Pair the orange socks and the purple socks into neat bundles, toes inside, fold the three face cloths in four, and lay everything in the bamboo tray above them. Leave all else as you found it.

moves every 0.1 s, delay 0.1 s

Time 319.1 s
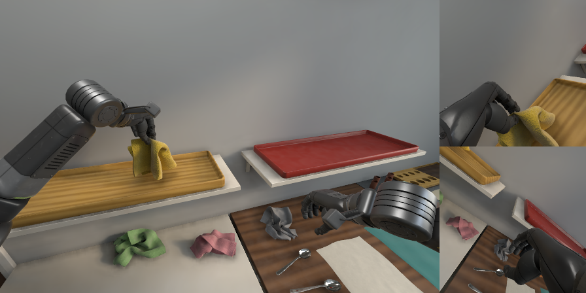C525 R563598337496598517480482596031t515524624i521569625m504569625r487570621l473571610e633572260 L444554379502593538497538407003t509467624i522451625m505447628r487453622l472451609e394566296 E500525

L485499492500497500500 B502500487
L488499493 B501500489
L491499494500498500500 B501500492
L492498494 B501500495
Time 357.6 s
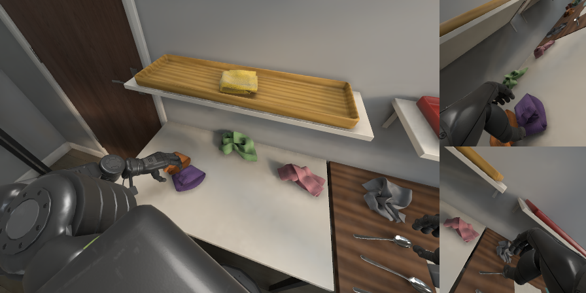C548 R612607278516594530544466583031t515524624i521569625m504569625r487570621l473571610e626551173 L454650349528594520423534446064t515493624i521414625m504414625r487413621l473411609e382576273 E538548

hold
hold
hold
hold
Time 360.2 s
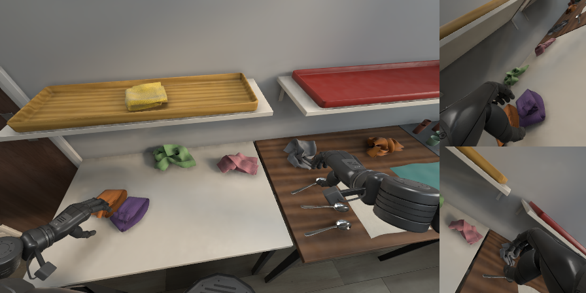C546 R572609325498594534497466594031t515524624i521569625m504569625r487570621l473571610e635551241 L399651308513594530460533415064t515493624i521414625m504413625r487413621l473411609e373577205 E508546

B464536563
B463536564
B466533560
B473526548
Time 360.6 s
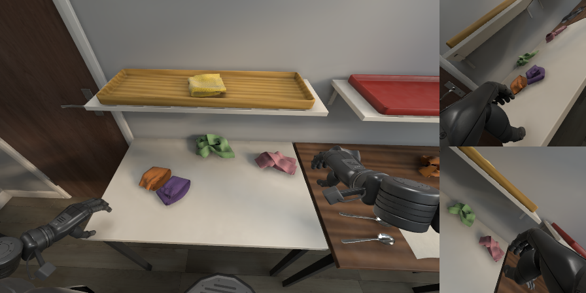C546 R574607326500594534497466594031t515524624i521569625m504569625r487570621l473571610e639551243 L401651309515594531460534415064t515493624i521414625m504414625r487413621l473411609e378577207 E508546

B482518533
B492508515
hold
hold
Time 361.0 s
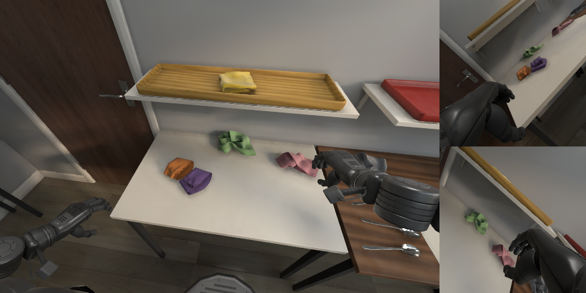C546 R574608327499594534497466594031t515524624i521569625m504569625r487570621l473571610e639552243 L402651310514594531460534415064t515493624i521414625m504414625r487413621l473411609e377577209 E508546

hold
hold
hold
hold
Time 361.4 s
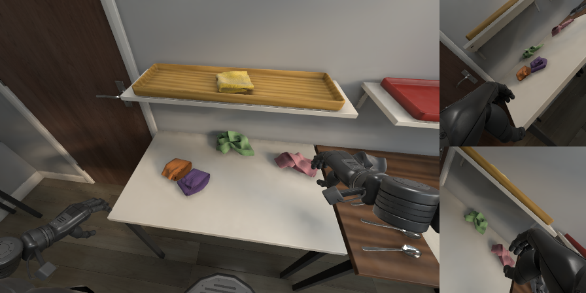C546 R573608326499594534497466594031t515524624i521569625m504569625r487570621l473571610e637551242 L400651309514594531460534415064t515493624i521414625m504413625r487413621l473411609e376577207 E508546

hold
hold
hold
hold
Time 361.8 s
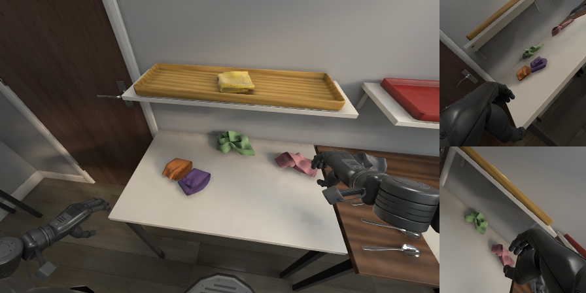C546 R573608326499594534497466594031t515524624i521569625m504569625r487570621l473571610e637551242 L400651309514594531460534415064t515493624i521414625m504414625r487413621l473411609e376577207 E508546

hold
L499499500
L497498501499501502500
L494497503499502504500
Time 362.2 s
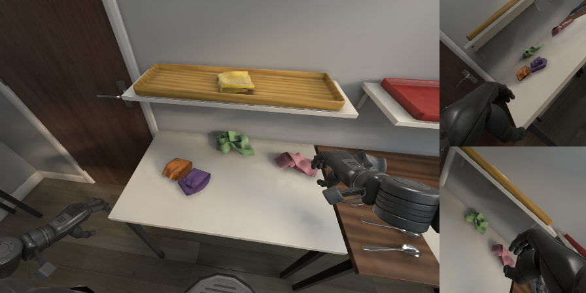C546 R573608326499594534497466594031t515524624i521569625m504569625r487570621l473571610e638551242 L400651309514594530460533415064t515493624i521414625m504414625r487413621l473411609e376577207 E508546

L491495505498504506500
L488492507498505508500
L487491508498507510500
L487489511498508512500
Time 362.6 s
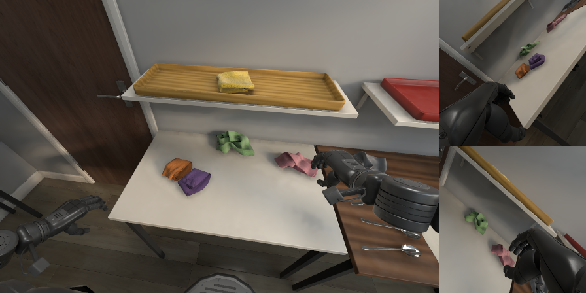C546 R573608326499594534497466594031t515524624i521569625m504569625r487570621l473571610e637551242 L395648311506596528451527417064t515493624i521414625m504414625r487413621l473411609e372570212 E508546

L489488515497510513500
L494488519497512513500
L499488524497513514500
L506489528497514513500
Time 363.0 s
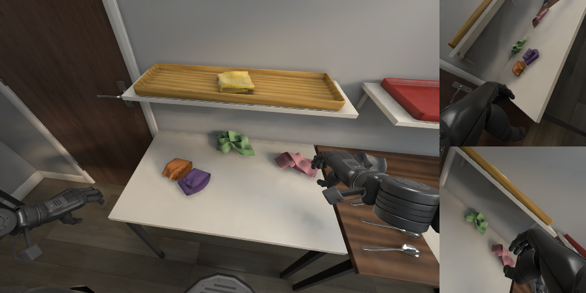C546 R573608326499594534497466594031t515524624i521569625m504569625r487570621l473571610e638551242 L392644317493597524435514425064t515493624i521414625m504414625r487413621l473411609e367560224 E508546

L514490532497516513500e491482549
Re499499500 L523493535498517511500e495486553
Re499499500 L533495536498517509500e498491555
L541498536499516507500e501500554
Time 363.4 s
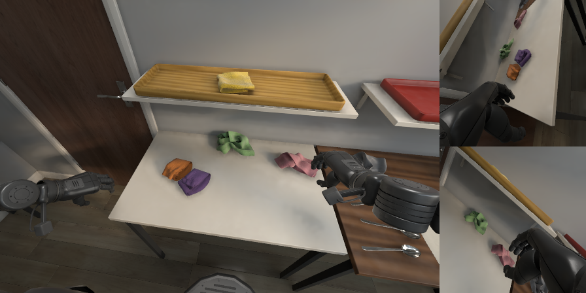C546 R573608326499594534497466594031t515524624i521569625m504569625r487570621l473571610e638552242 L399642330483596524419501441064t515493624i521414625m504414625r487413621l473411609e364555244 E508546

L546499534499514505500e505507550
L551500531500513503500e508512549
L554501528500511500500
L556502524500509498500e514514543
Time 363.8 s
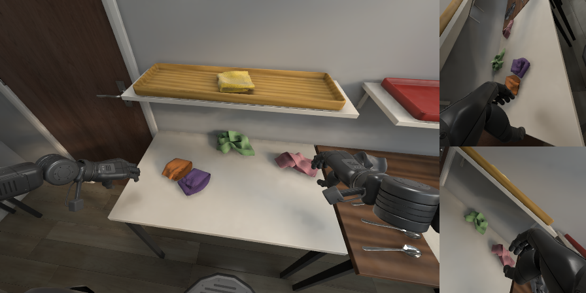C546 R573607326499594534497466594031t515524624i521569625m504569625r487570621l473571610e637551241 L418641342483595526410496457064t515493624i521414625m504414625r487413621l473411609e367557263 E508546

L557502521500506496500e514534531
L557504517500503495500e516544525
L557505515500501493500e517550519
L557505513499499491500e520551517
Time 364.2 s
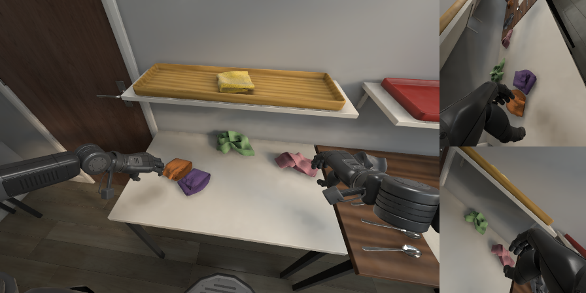C546 R573608326499594534497466594031t515524624i521569625m504569625r487570621l473571610e637552242 L440643349491596526407501462064t515493624i521414625m504413625r487413621l473411609e373571275 E508546

L546503510499496490500e519544510
L538502508498494490500e519541505
L531504506498492490500e518540500
L524504505497491491500e518538496
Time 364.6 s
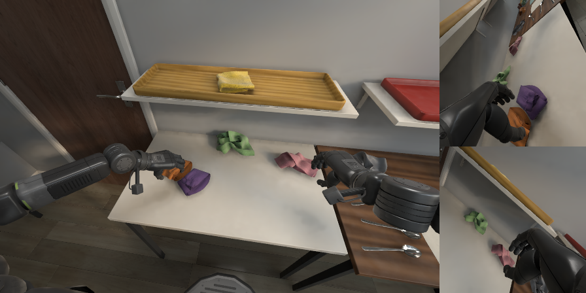C546 R573608326499594534497466594031t515524624i521569625m504569625r487570621l473571610e637552242 L456645352502597523411512456064t515493624i521414625m504413625r487413621l473411609e380588277 E508546

L518505504497490491500e517536492
L512505503496490492500e516532490
L508507502496490493500e515529488
L504507501496490494500e513525487
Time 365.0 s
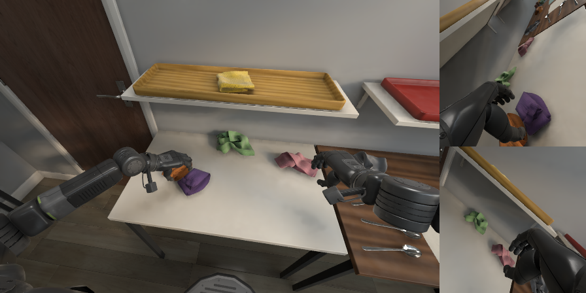C546 R573608326499594534497466594031t515524624i521569625m504569625r487570621l473571610e637552242 L462647354510598518420519443064t515493624i521414625m504413625r487413621l473411609e387601274 E508546

L501507500497490495500e511521487
L498506500497491496500e509517488
L498505499497493497500e508513490
L498504499498495498500e506509493
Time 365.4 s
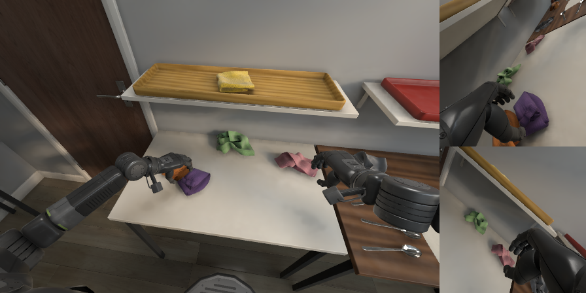C546 R573608326499594534497466594031t515524624i521569625m504569625r487570621l473571610e637552242 L462650354514598515429521433064t515493624i521414625m504413625r487413621l473411609e391608270 E508546

Le503505496
L499501500500499499500
hold
hold
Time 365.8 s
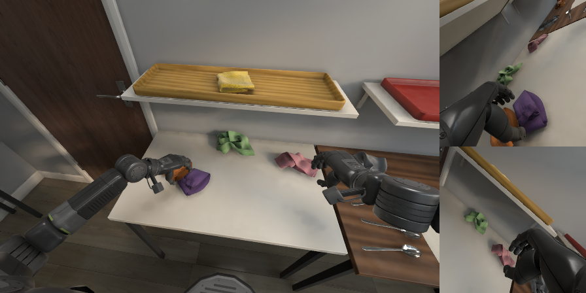C546 R573608326499594534497466594031t515524624i521569625m504569625r487570621l473571610e637552242 L462651354515598515431521431064t515493624i521414625m504413625r487413621l473411609e391610268 E508546

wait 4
L499500500
hold
hold
hold
L501504501
L503510502499500501500
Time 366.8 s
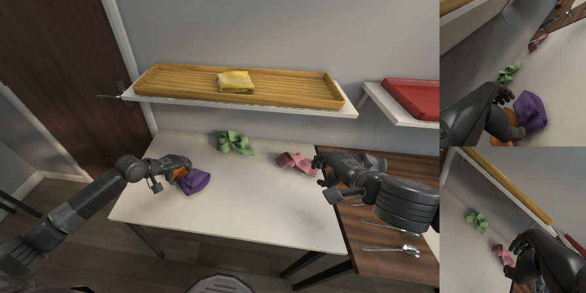C546 R573608326499594534497466594031t515524624i521569625m504569625r487570621l473571610e637552242 L462651354515598515431521431064t515493624i521414625m504413625r487413621l473411609e391610268 E508546

L505515504
L504517504499500501500
L503519503
L501520502499500501500
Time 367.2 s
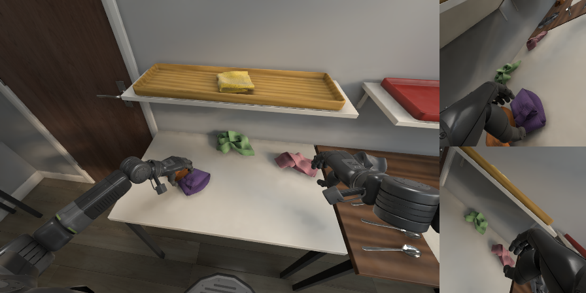C546 R573608326499594534497466594031t515524624i521569625m504569625r487570621l473571610e637552242 L463658355514598513430519431064t515493624i521414625m504413625r487413621l473411609e395612269 E508546

L501520501
L500519500499500501500
L499517499
L499514499
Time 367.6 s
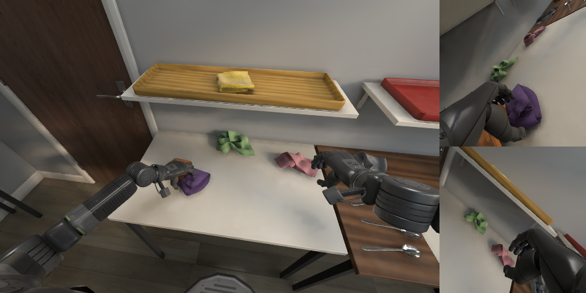C546 R573608326499594534497466594031t515524624i521569625m504569625r487570621l473571610e637552242 L463666355513598512430517431064t515493624i521414625m504413625r487413621l473411609e397614270 E508546

L499508498
L499503499
hold
hold
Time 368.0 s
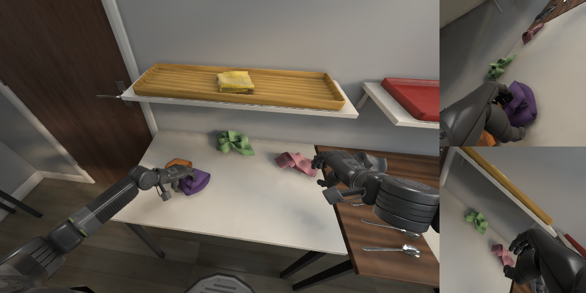C546 R573608326499594534497466594031t515524624i521569625m504569625r487570621l473571610e637552242 L463669355512598512430517431064t515493624i521414625m504413625r487413621l473411609e398615269 E508546

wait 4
L500500500
L500503500
L500507500500500501500
L500508500
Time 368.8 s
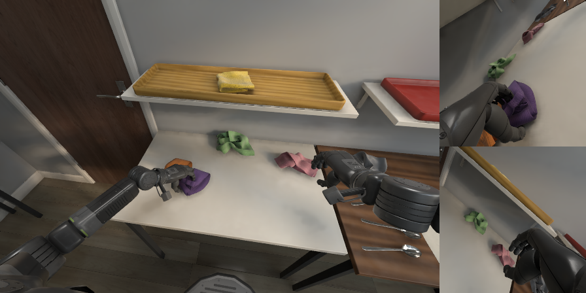C546 R573608326499594534497466594031t515524624i521569625m504569625r487570621l473571610e637552242 L463670355512599512430517431064t515493624i521414625m504413625r487413621l473411609e398615269 E508546

L500507500
hold
L500500499
hold
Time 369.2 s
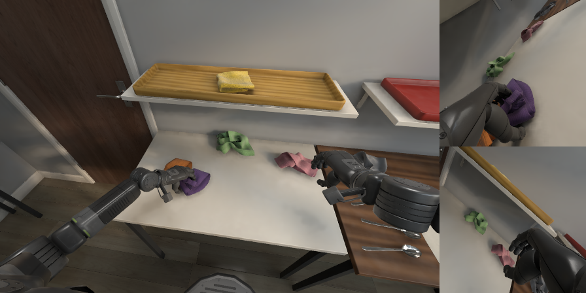C546 R573608326499594534497466594031t515524624i521569625m504569625r487570621l473571610e637552242 L463672355512599512430517431064t515493624i521414625m504413625r487413621l473411609e399616269 E508546

L499501500
hold
hold
Lm500501500
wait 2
Lt500495500i500505500m500505500r500505500l500504500
Ll500505500
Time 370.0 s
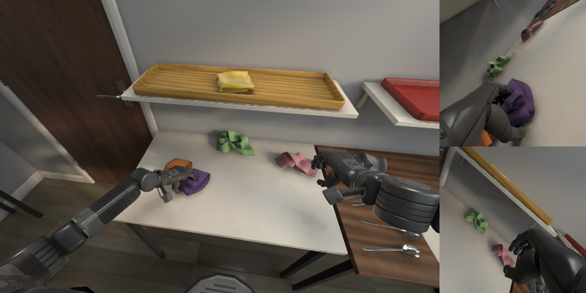C546 R573608326499594534497466594031t515524624i521569625m504569625r487570621l473571610e637552242 L463672355512599512430517431062t515492624i521415625m504414625r487414621l473412609e399616269 E508546

L500500500499500501500t500495500i500506500m500505500r500505500l500504500
Lt500496500i500505500m500505500r500505500l500504500
L500501500t500496500i500505500m500505500r500505500l500505500
L500502499499500501500t500496500i500505500m500505500r500505500
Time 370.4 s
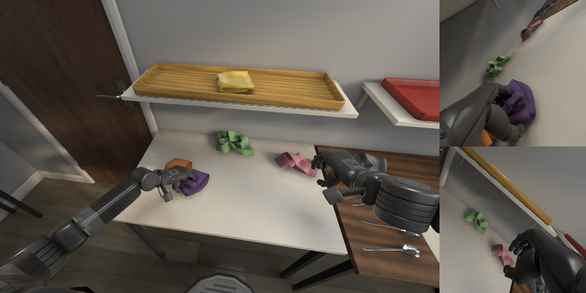C546 R573608326499594534497466594031t515524624i521569625m504569625r487570621l473571610e637552242 L463672356511599512430516431050t515486624i521421625m504420625r488421621l473419609e399616270 E508546

Lt500496500i500505500m500505500r500505500l500504500
L499501499498500501500t500496500i500505500m500505500r500505500l500504500
L499502500t500496500i500505500m500505500r500505500l500504500
Lt500496500i500505500m500505500r500505500l500504500
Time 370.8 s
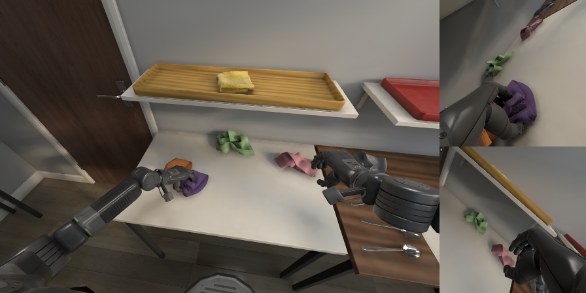C546 R573608326499594534497466594031t515524624i521569625m504569625r487570621l473571610e637552242 L463672356510599510430514430041t515482624i521426625m504425625r488427621l473424609e399616271 E508546

L499502500499500501500t500496500i500505500m500505500r500505500l500505500
L499502499t500496500i500505500m500505500r500505500
L499502499498500502500t500496500i500505500m500505500r500505500l500505500
L499503499t500495500i500506500m500505500r500505500l500505500
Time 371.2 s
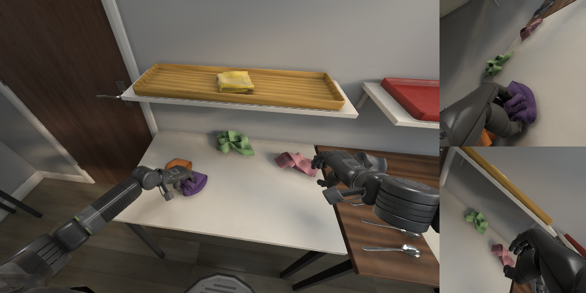C546 R573608326499594534497466594031t515524624i521569625m504569625r487570621l473571610e637552242 L463672356509599509430513430033t515478624i521430626m504430625r488433622l473429609e400616271 E508546

Lt500495500i500506500m500505500r500505500l500505500
L499503499498500501500t500495500i500506500m500505500r500505500l500505500
Lt500495499i500507499m500505500r500505500l500505500
L498503499498500502500t499494500i500508499m500505500r500505500l500505500
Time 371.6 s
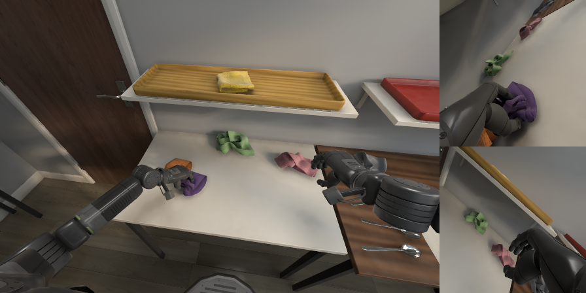C546 R573608326499594534497466594031t515524624i521569625m504569625r487570621l473571610e637552242 L464672356508599508429512430024t516473625i521435626m504434625r487439622l472436609e400615272 E508546

Lm500505500r500505500l500505500
L498503499498500502500t499495500i500506500m500505500r500505500l500505500
Lt500493500i500506500m500505500r500506500l500505500
L498503499t500492499i500507499m500505500r500506500l500506500
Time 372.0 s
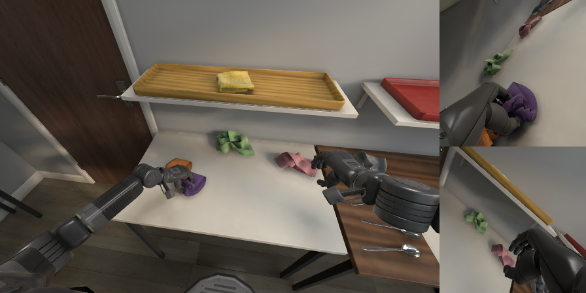C546 R573608326499594534497466594031t515524624i521569625m504569625r487570621l473571610e637552242 L463672356507600507429510430017t515470625i521439626m504438626r487445622l472442609e400615272 E508546

Lt500491499i500504499m500506500r500506500l500506500
L498503499t500497499m500506500r500507499l500506500
Lt500495499i500503499m500501499r500503499
L498503499t500485496i499509498m500503498r500500499l501499500
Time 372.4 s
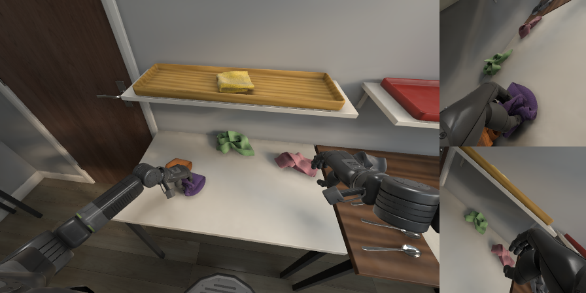C546 R573608326499594534497466594031t515524624i521569625m504569625r487570621l473571610e637552242 L463671356507600507429510430013t516470626i521441626m504442626r487450622l472449610e400615273 E508546

Lt502473491i499514495m501506497
Lt503465485i499519492m501509496
hold
hold
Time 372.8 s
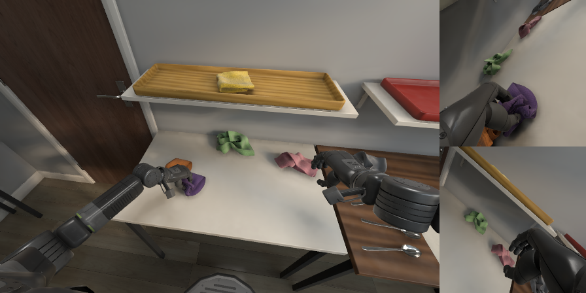C546 R573608326499594534497466594031t515524624i521569625m504569625r487570621l473571610e637552242 L463672356507600507429509430008t516465625i523444626m505442625r487448622l473447610e400615272 E508546

hold
Ll500501500
Lm500509497
hold
Lr501502500
Lm500509496
Li496518493
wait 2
Lt503468485i499519492
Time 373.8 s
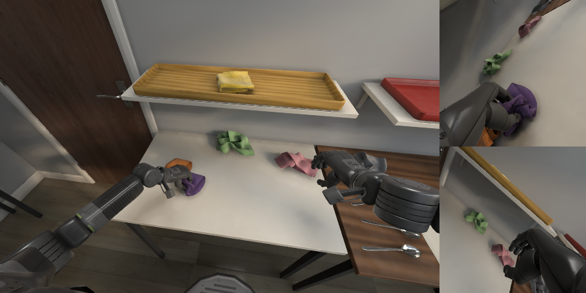C546 R573608326499594534497466594031t515524624i521569625m504569625r487570621l473571610e637552242 L463672356507600507429509430007t515465625i520443626m504443625r488449622l473448610e400615273 E508546

hold
hold
hold
hold
Lm501509496
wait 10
L499497500501500499500
L500491500502499497500
L501486501504499496500
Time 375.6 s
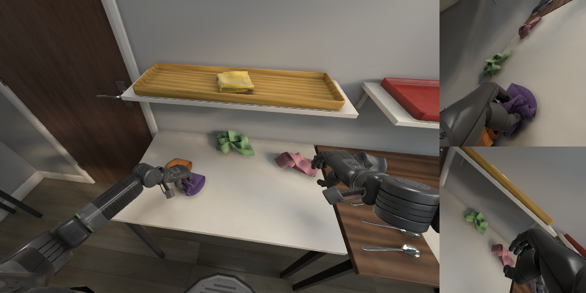C546 R573608326499594534497466594031t515524624i521569625m504569625r487570621l473571610e637552242 L464670355508599508429511430007t515465625i520443626m504443625r488449622l473448610e399615272 E508546

L502482501505498495500
L503479500506498495500
L502477499506498494500
L502476498506498494500
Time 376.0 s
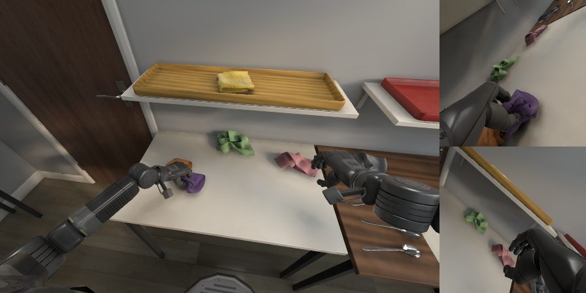C546 R573608326499594534497466594031t515524624i521569625m504569625r487570621l473571610e637552242 L465663356515598515432521429007t515465625i520443626m504442625r488449623l473448610e397615268 E508546

L501475498506497494500
L501476497506497494500
L501476497507496494500
L501476496507496494500
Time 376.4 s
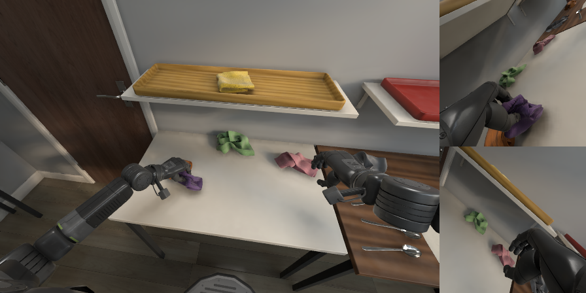C546 R573608326499594534497466594031t515524624i521569625m504569625r487570621l473571610e637552242 L466653355522595524437532429007t515464625i520443626m504442625r488449623l473448610e394614264 E508546

L501477496506496495500r500502499
L500479496506496495500
L500480496505496496500
L500483495505496496500
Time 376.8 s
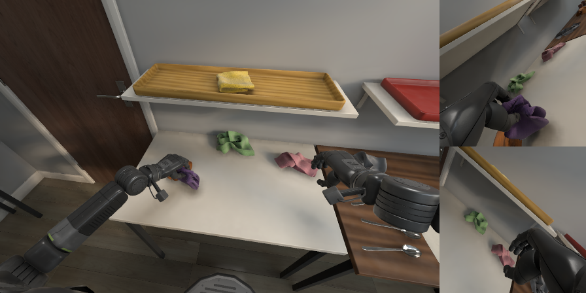C546 R573608326499594534497466594031t515524624i521569625m504569625r487570621l473571610e637552242 L466645354526591533444542429007t515464624i520443626m504442625r487449622l473448610e394615258 E508546

L499485496504497497500
L499491497
L500495499501499499500
L500499500
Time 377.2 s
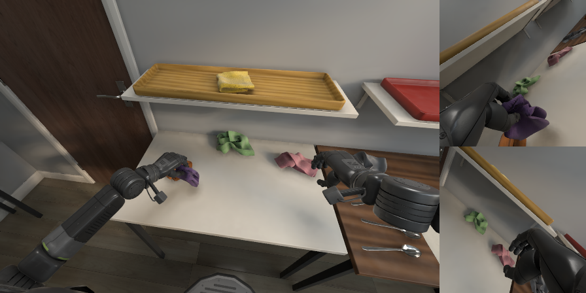C546 R573608326499594534497466594031t515524624i521569625m504569625r487570621l473571610e637552242 L466641353528589537447546429007t515464624i520442626m504442625r487449622l473448610e394616256 E508546

hold
hold
hold
L500500500
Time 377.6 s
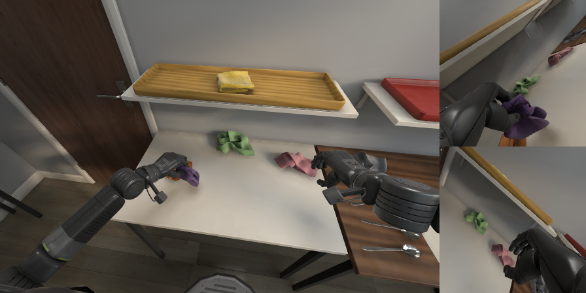C546 R573608326499594534497466594031t515524624i521569625m504569625r487570621l473571610e637552242 L466641353528589537447546429007t515464624i520442626m504442625r487449622l473448610e394616255 E508546

hold
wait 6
L500490501501498499500
L500481502501497499500
L501473503502496499500
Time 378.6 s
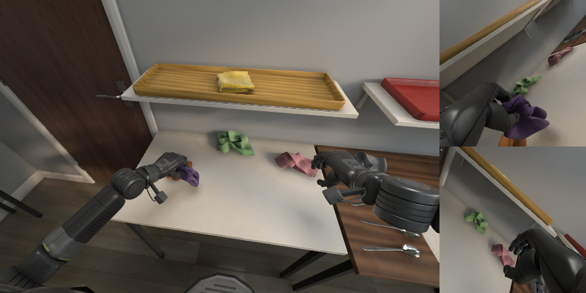C546 R573608326499594534497466594031t515524624i521569625m504569625r487570621l473571610e637552242 L466639353528588538449547428007t515464624i520442626m504442625r487449622l473448610e395617255 E508546

L501471504502496499500
L501468505502495499500
L501466505502495499500t504469486
L501464505502495499500
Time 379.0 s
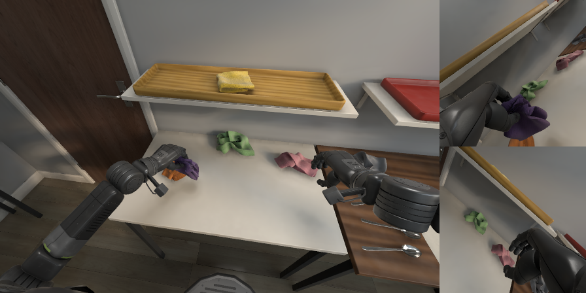C546 R573608326499594534497466594031t515524624i521569625m504569625r487570621l473571610e637552242 L467627355526587542453549427007t515464624i520442626m504442626r487449622l473448610e398619258 E508546

L501463504502495499500
L501461505502495499500
L501459505502495499500
L501458505501495499500
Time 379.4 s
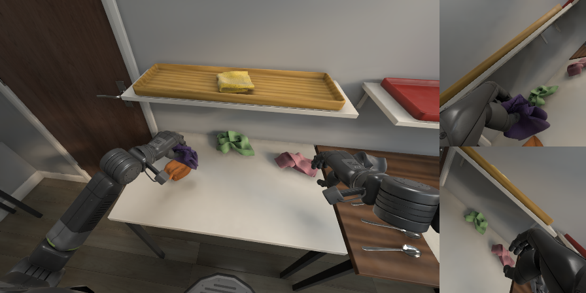C546 R573608326499594534497466594031t515524624i521569625m504569625r487570621l473571610e637552242 L467612357524585546459552425007t515464624i520442626m504442626r487449622l473448610e401619264 E508546

L501456505501495499500
L501454505501495499500
L501452505502495499500
L501449504502495499500
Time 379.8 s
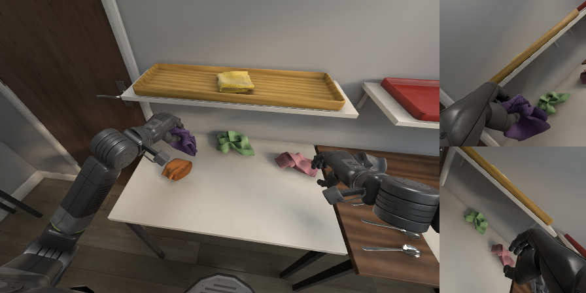C546 R573608326499594534497466594031t515524624i521569625m504569625r487570621l473571610e637552242 L467595359522585548465553423007t515464624i520442626m504442626r487448623l473448610e404616276 E508546

L500448504501495500500
L500449504501495500500
L500450505501495499500
L501455506501495499500
